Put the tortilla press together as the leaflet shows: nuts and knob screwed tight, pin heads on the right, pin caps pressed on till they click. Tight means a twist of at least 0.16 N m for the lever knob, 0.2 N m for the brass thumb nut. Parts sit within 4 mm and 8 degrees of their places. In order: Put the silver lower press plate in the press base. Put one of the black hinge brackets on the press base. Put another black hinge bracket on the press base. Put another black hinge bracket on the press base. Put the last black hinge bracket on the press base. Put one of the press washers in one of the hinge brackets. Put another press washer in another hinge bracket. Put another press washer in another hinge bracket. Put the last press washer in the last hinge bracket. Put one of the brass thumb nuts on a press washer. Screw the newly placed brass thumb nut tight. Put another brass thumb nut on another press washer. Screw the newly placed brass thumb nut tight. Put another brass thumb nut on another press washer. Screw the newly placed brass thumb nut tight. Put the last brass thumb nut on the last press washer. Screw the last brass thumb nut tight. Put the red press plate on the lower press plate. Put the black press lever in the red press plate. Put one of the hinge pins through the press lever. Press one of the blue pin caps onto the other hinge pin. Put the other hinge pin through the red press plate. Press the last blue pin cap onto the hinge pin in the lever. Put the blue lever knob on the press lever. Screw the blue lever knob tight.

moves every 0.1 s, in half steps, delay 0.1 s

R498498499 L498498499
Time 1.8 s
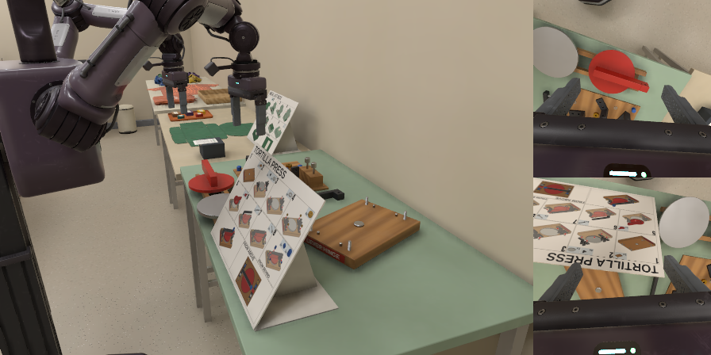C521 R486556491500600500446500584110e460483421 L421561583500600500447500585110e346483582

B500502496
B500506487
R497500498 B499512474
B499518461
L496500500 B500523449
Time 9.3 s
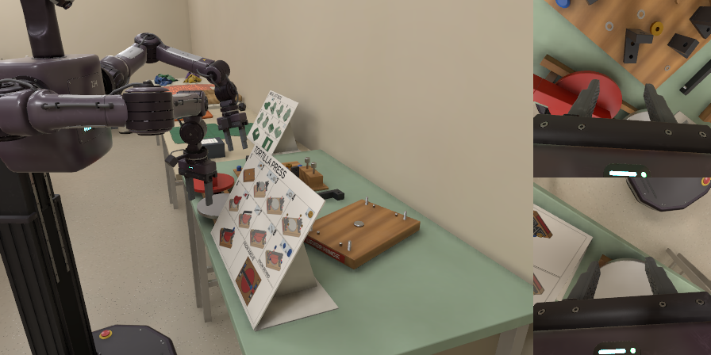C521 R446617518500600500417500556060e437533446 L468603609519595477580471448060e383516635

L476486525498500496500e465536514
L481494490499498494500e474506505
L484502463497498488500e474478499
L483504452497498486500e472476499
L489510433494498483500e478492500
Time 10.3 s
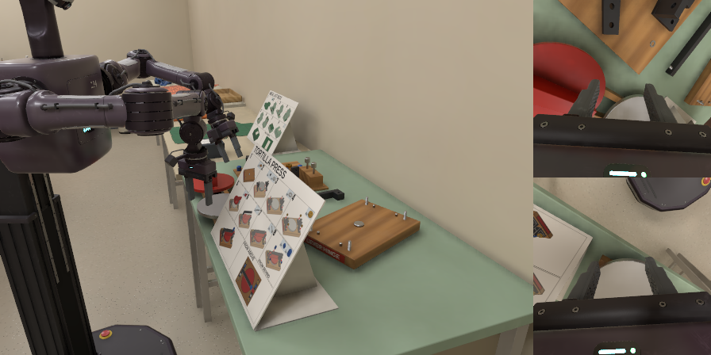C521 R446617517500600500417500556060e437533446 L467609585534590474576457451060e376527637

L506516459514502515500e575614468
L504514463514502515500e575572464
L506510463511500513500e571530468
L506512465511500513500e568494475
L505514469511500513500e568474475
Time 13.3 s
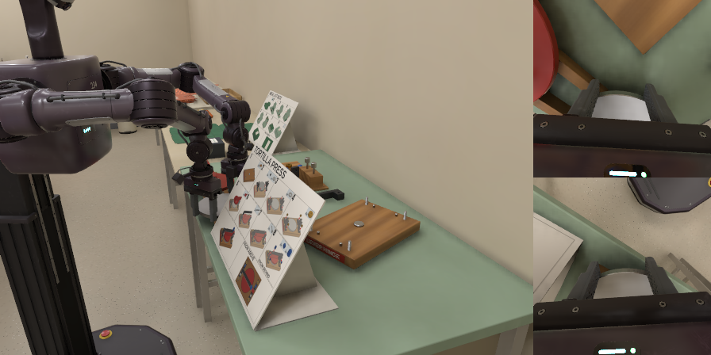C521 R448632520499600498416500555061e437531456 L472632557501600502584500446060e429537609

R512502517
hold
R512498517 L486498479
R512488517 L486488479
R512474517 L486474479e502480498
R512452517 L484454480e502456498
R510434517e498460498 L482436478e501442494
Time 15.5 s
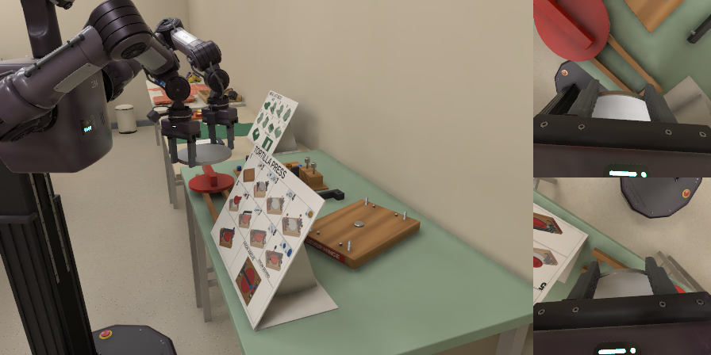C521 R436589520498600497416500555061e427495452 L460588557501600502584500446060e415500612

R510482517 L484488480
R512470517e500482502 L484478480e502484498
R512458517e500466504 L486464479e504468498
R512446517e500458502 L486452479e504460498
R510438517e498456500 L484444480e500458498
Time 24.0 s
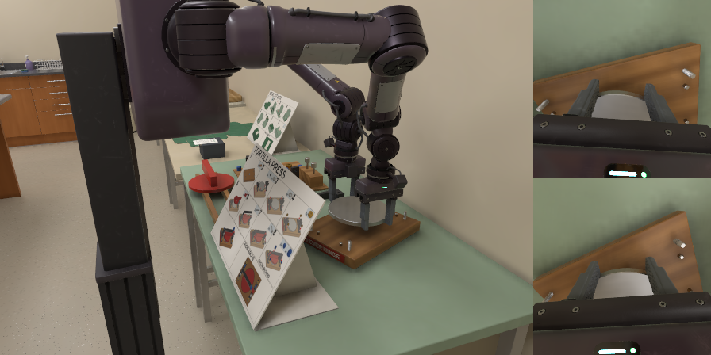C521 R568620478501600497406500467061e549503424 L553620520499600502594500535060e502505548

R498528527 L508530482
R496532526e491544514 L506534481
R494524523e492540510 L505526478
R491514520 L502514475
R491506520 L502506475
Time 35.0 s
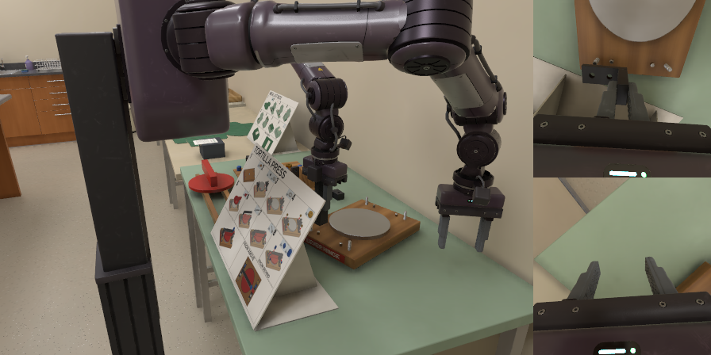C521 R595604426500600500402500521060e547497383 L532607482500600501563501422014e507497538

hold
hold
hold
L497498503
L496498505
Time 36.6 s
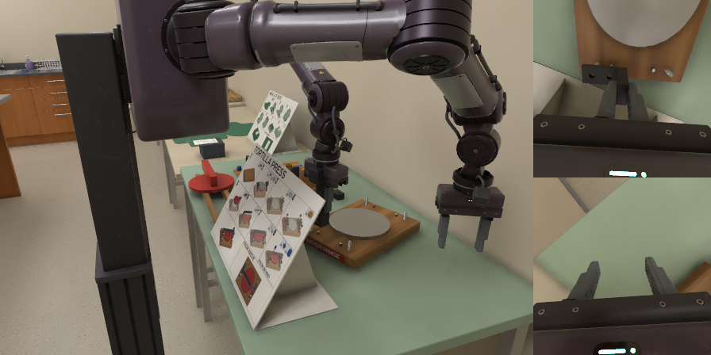C521 R595604426500600500402500521060e547497383 L534609483500600501563501423014e506498538

L499508504
L499508502
L497508501
L497508501
L497508501
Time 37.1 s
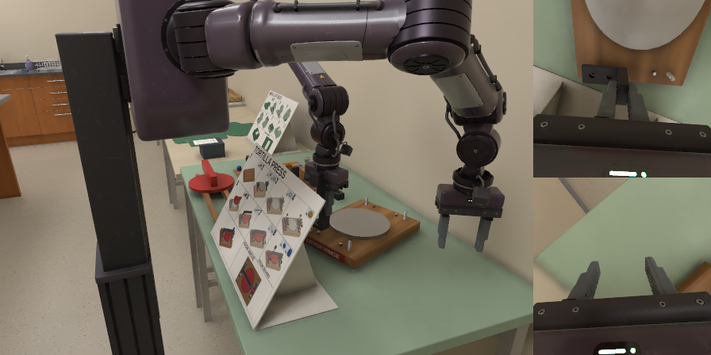C521 R595604426500600500402500521060e547497383 L534612484500600500563500423014e507500538

L497508501
L497508501
L497508501
L497508501
L497508501
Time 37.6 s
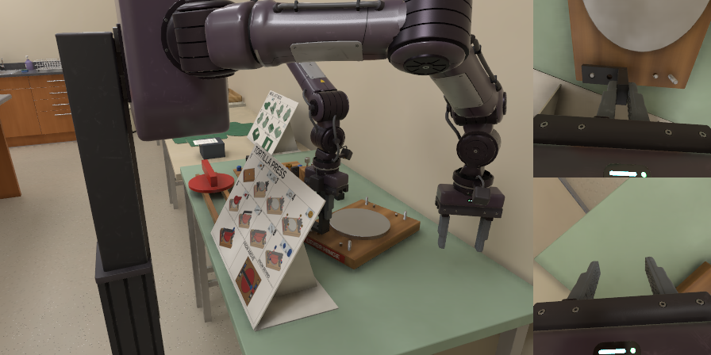C521 R595604426500600500402500521060e547497383 L534615484500600500563500423014e507502537

L497508501
L497508501
L496508501
L496508501
L497508501
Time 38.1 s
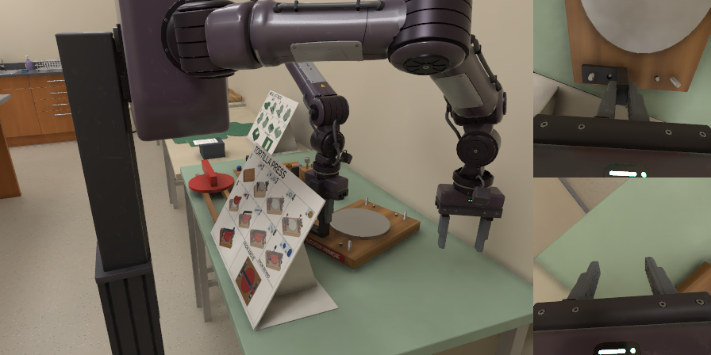C521 R595604426500600500402500521060e547497383 L534618484500600500563500423014e507503536

L497504501
hold
hold
L497498501
hold
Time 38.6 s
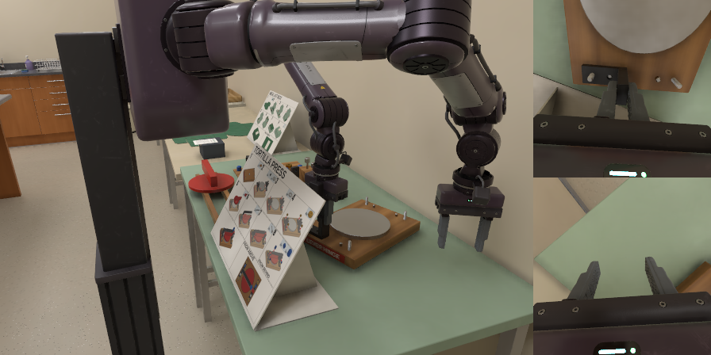C521 R595604426500600500402500521060e547497383 L534618484500600500563500423014e507504536

hold
hold
L497500501500500500511
hold
hold
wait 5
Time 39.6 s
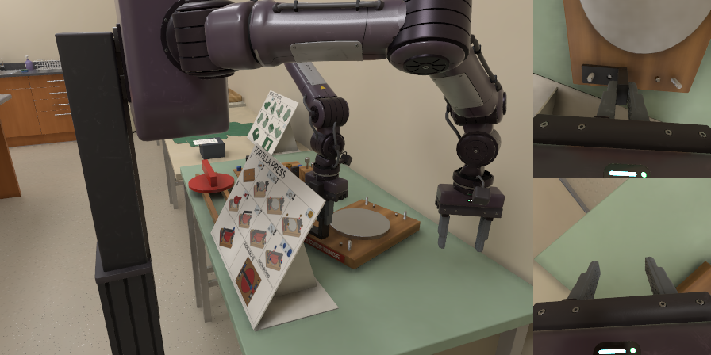C521 R595604426500600500402500521060e547497383 L534618484500600500563500423018e507504536

L497498501
hold
hold
hold
L497482501
L497466501500500500507
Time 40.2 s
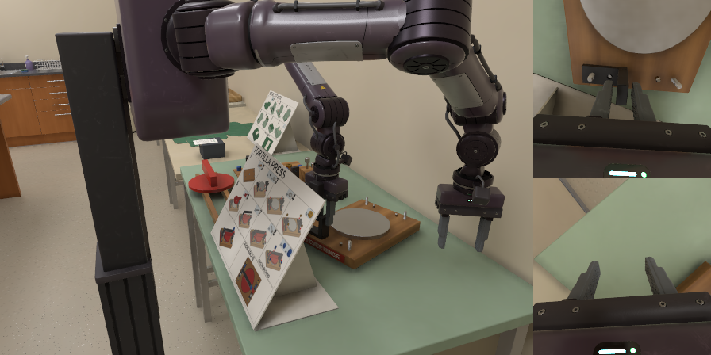C521 R595604426500600500402500521060e547497383 L534617484500600500563500423025e507503537

L496460505
L493462515
L486474542500498500500
L480488573500494500500
L478498600500488500500e463486574
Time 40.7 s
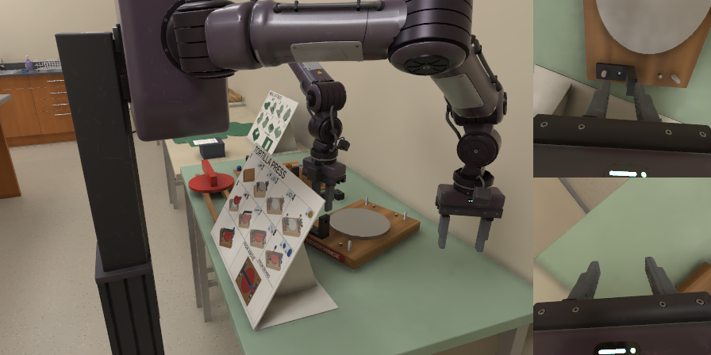C521 R595604426500600500402500521060e547497383 L532609490500600500564500423032e505498542

L479502615500484500500e453486579
L480502620500482500500e440504588
L482500620500480500500e432510585
L480500620500478500500e426514579
L480502620500478500500e423516569
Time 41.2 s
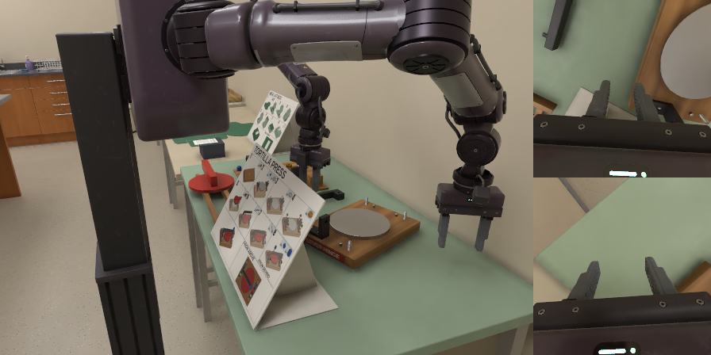C521 R595604426500600500402500521060e547497382 L527610522500600500576500435032e489496565

L477504621500478500500e424512559
L475502620500478500500e422514550
L470500618502478501500
L464500617502478501500
L461500611501478498500
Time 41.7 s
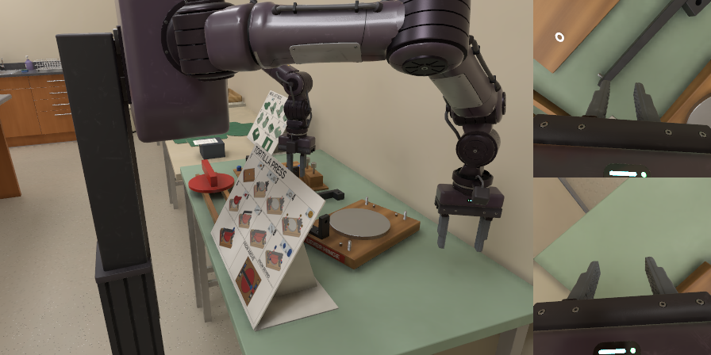C521 R595604427500600500402500521060e547497382 L518611558500600500589500455032e462499583

Re503504509 L456502610501478498500e427510522
L449502610500478500500
L443502610500478500500
L442500607502480501500
L439500602502480501500
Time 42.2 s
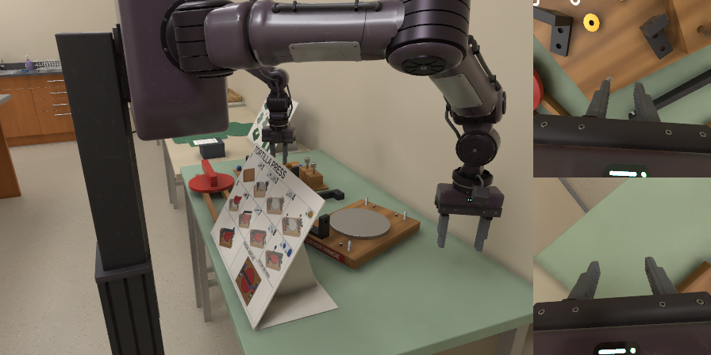C521 R595604427500600500402500521060e547497382 L504611588500600500596500474032e441501587

L435500601500478500500
L434500598500478500500
L433500600502478501500
L436500599502480501500
L441500596500486500500
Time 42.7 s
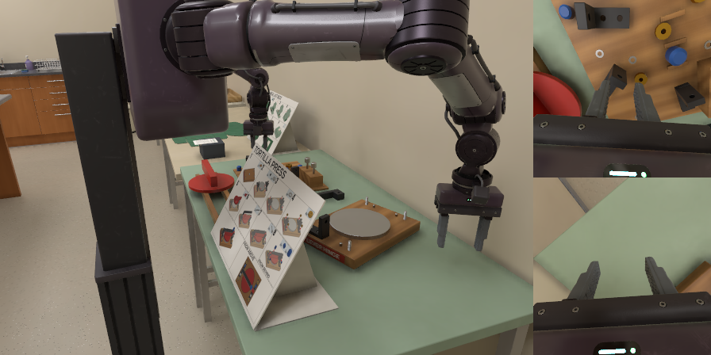C521 R595604427500600500402500521060e547497383 L485612616500600500600500494032e430502587

L448500588500490500500
L462500565
L476498542
L487498521
hold
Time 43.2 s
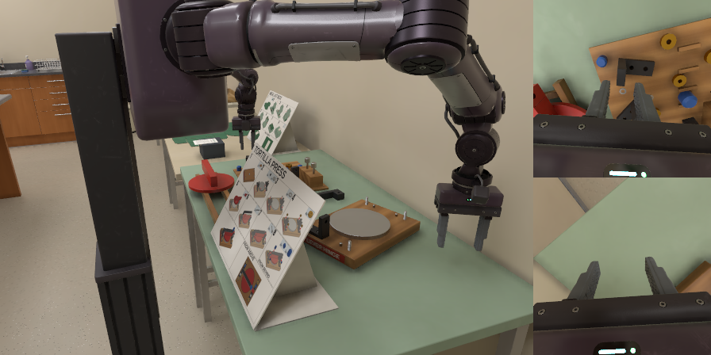C521 R595604427500600500402500521060e547497383 L476612632500600499600500498032e431503587

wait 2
L499496497
hold
L499504496
L499520496
L499534496
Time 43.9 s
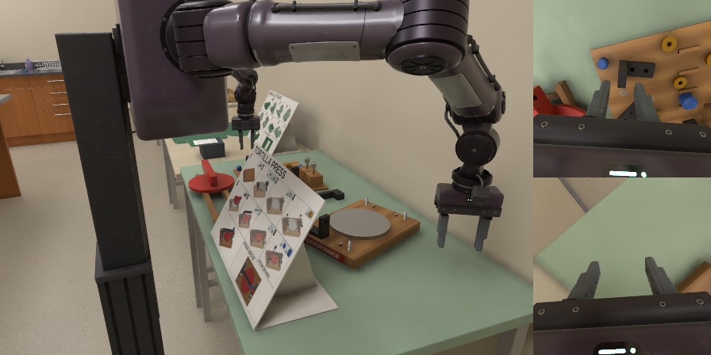C521 R595604427500600500402500521060e547497383 L476614632500600500600500498032e432503587

L497544495
L497542497
L499532497
L499520496
hold
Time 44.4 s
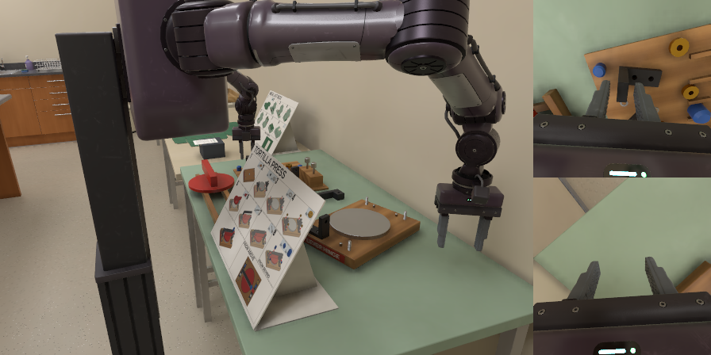C521 R595604427500600500402500521060e547497383 L476624632500600500600500498032e437508587

hold
hold
L499498497501500498468
hold
hold
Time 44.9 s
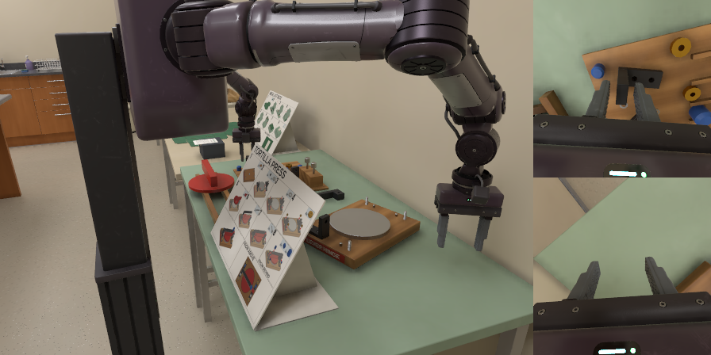C521 R595604427500600500402500521060e547497382 L476625632500600500600500498032e437508587

hold
hold
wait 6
L499496497
L499494496
hold
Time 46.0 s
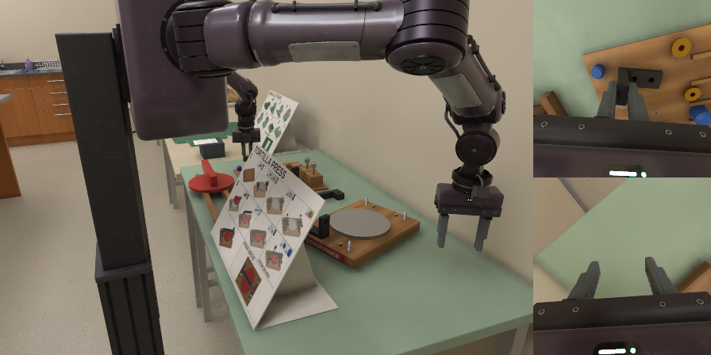C521 R595604427500600500402500521060e547497383 L476625632500600500600500498014e437508587

hold
hold
L499480497
L499458497
L499428496
L499404496
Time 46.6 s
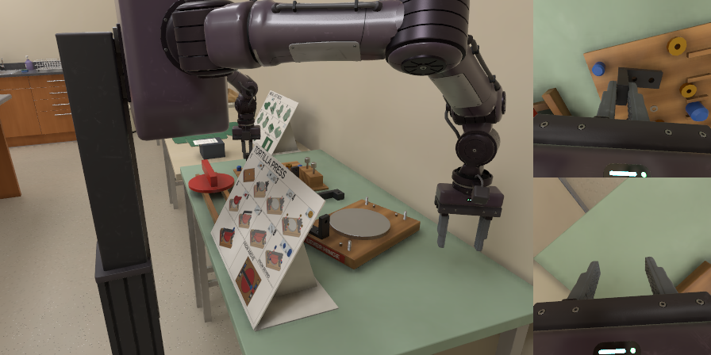C521 R595604427500600500402500521060e547497382 L476621632500600500600500498014e434506587

L504400489500502500500
L514410477499506502500
L537432451499510502500
L560454427500512500500
Re503502505 L570474414500514500500e528488503
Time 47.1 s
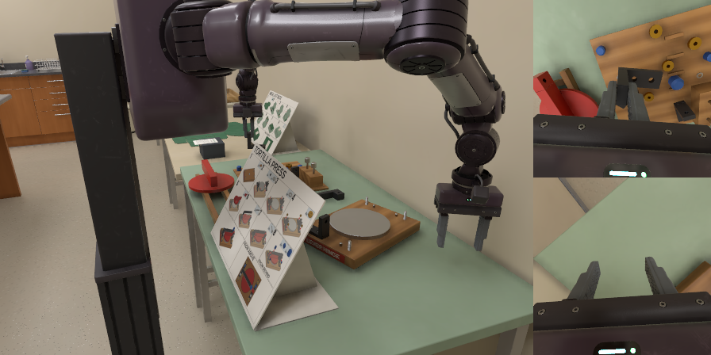C521 R595604427500600500402500521060e547497383 L480598626500600500600500494014e424500586

L574488409500516500500e542488505
L575496405500518500500e552494502
L572498404500518500500e559496500
L569496405498518499500e564494498
Re503496509 L569498405498518499500
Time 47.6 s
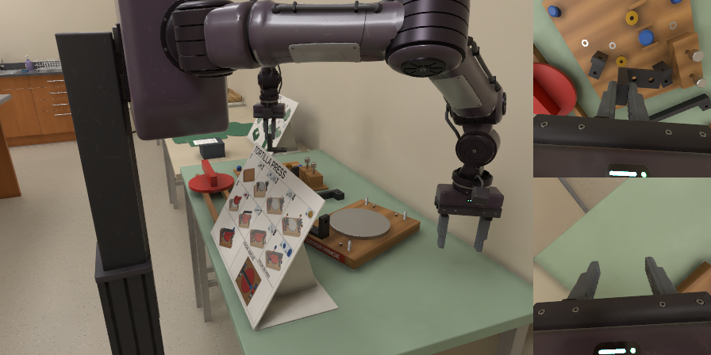C521 R595604427500600500402500521060e547498382 L503595600500600501597500477014e437497587

L568498402500516500500
L567498400500516500500
L563498399498518499500
L560498400499518497500
L555498396501518498500
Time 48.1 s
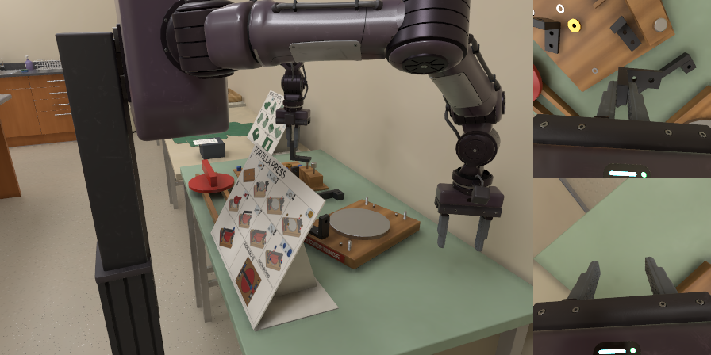C521 R595604427500600500402500521060e547497383 L521595576500600500593500463014e453497585

L550496392500518500500e585496465
L544496390500516500500
L539498389500516500500
L531500386500518500500
L527498387498518499500
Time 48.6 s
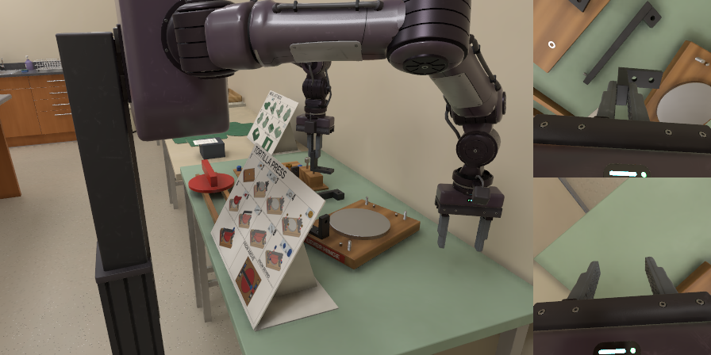C521 R595604426500600500402500521060e547497382 L536595544500600500585501447014e478498574

L520496387499516497500
L513498384500516500500
L507498382500518500500e562502434
L501498382498518499500e559488431
Re503504509 L493498382498518499500e554484425
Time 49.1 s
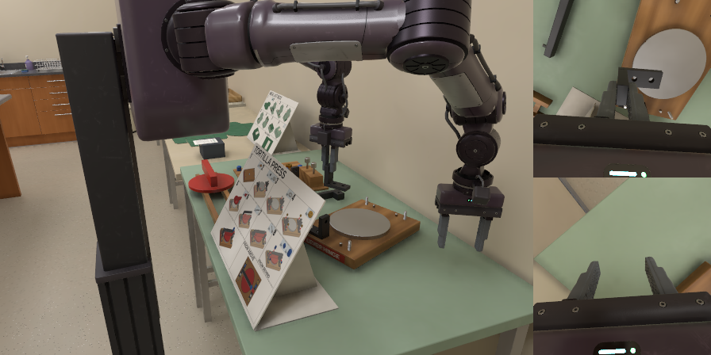C521 R595604426500600500402500521060e547496383 L542595512500600500575500433014e495498558

L486498384500516500500e550494424
L482500387501514498500
L481506393499512497500e538508424
L484528413498510499500e530512428
L489548437
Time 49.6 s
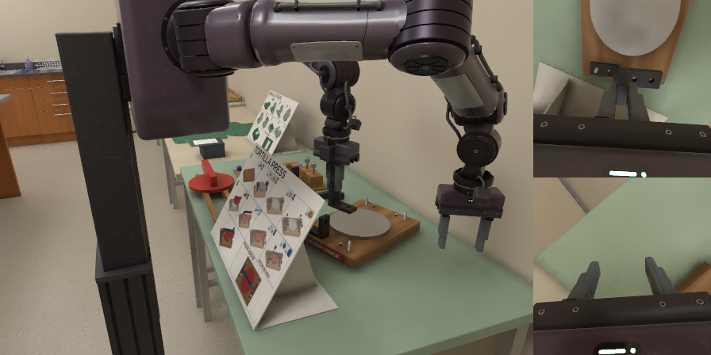C521 R595604426500600500402500521060e547497383 L539596480501600500565500424014e507498538

L492552468500502500500
L495538490
L496520499
hold
hold
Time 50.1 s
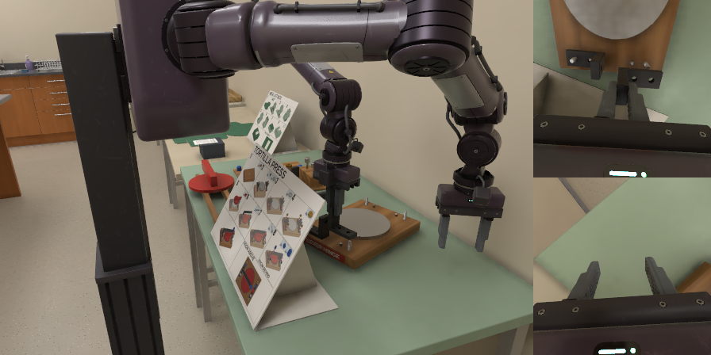C521 R595604426500600500402500521060e547497383 L539607474500600500563500423014e508504532

L496498501
hold
hold
L497500503
L496500505
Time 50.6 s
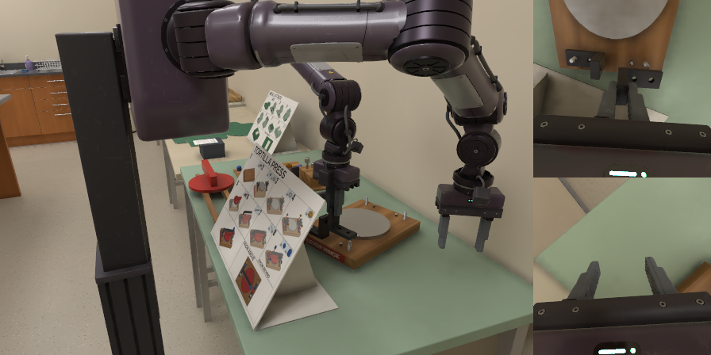C521 R595604426500600500402500521060e547497382 L538607474500600500563500423014e508504533

L496500505
L497498503
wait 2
L497498501
L501502504
L503506505
